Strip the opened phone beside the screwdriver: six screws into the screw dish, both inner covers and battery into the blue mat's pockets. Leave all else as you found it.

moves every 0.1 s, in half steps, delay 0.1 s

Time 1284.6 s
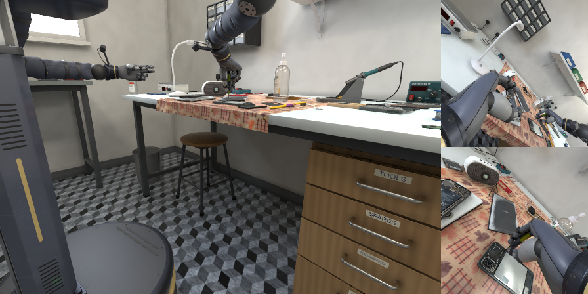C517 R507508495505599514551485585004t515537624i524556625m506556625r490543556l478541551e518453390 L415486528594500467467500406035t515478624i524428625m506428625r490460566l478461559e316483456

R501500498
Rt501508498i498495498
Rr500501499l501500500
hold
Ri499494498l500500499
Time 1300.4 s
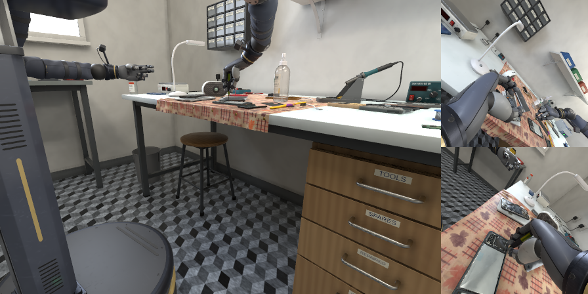C517 R508508495486599510429483569006t515535624i524555625m506557626r490543556l478542551e520444402 L414486528594500467467500406035t515478624i524428625m506428625r490460566l478461559e316483455

Rt500495500i500507500m500506500r500500501l500500501
Rt500492500i500511499m500508499r500497503l501498503
Rt500495500i500508500m500506500r500498506l501497504
Ri500504500r500499504l500499504
Rr500500503l500499502
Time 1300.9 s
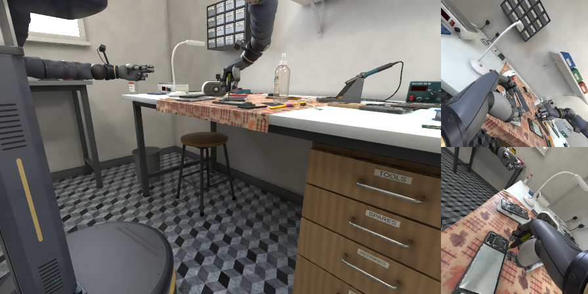C517 R508508495486599510429483569023t515528624i524566625m506565625r490540560l478540554e520444402 L414486528594500467467500406035t515478624i524428625m506428625r490460566l478461559e316483455

R500520496498504499500r500500502l500500502
R500520496498522499500r500500502e508496477
R502520494497540501500r500500502l501500502
R502520494497550501500r500500502
R499520494497552501500r500500502l501500502e518472469
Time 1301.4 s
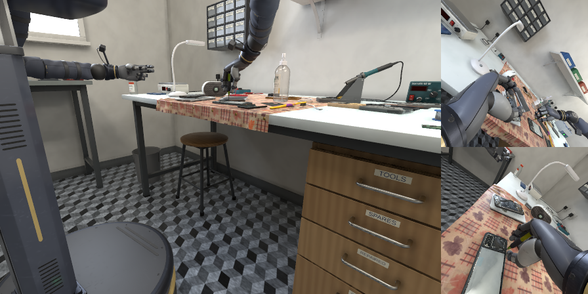C517 R508508495489599513445483582023t515528624i524566625m506566625r490541564l478539558e522442397 L414486527594500467467500406035t515478624i524428625m506428625r490460566l478461559e316483455

R497520493498550499500r500500502
R497520493497544501500
R497520493497536501500l500500501e507478497
R497520493497532501500e499506490
R496520495497532501500e492536478
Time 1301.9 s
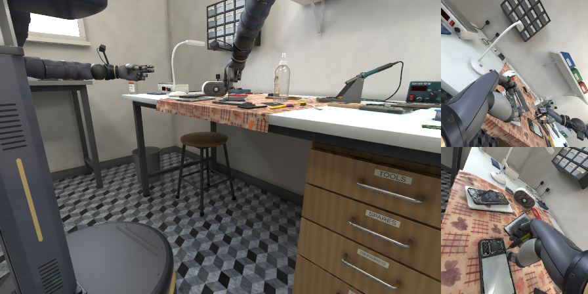C517 R507508495495599516483483597023t515528624i524566625m506566625r490541566l479539559e526432392 L414486528594500467467500406035t515478624i524428625m506428625r490460566l478461559e316483455

R496520495497536501500e484562473
R499520494497548501500e474578474
R500520496497560501500
R499520497497570501500
R498520499498578499500
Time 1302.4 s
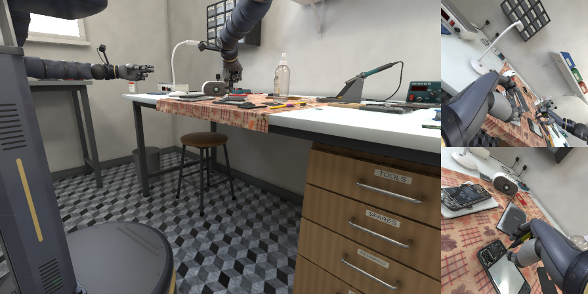C517 R507508494501599517526484595023t515528624i524566625m506566625r490541566l479539560e521447387 L414486527594500467467500406035t515478624i524428625m506428625r490460566l478461559e316483456

R498520499498582499500
R500520500497584501500e450556556
R499520502497584501500e447546571
R497520501497584501500e440542578
R497518501497576501500e440534571
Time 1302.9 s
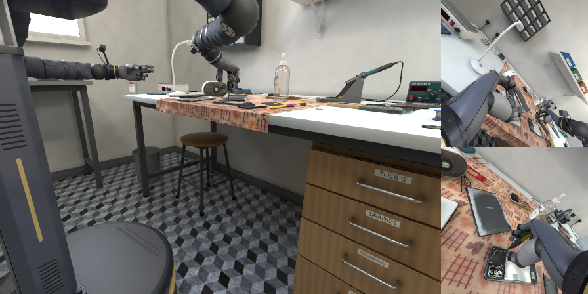C517 R507508495512599512585483550023t515528624i524566625m506566625r490541566l479539560e509462398 L414486527594500467467500406035t515478624i524428625m506428625r490460566l478461559e316483455

R498520499497560501500e449522560
R499520497497540501500
R499518497497518501500
hold
hold
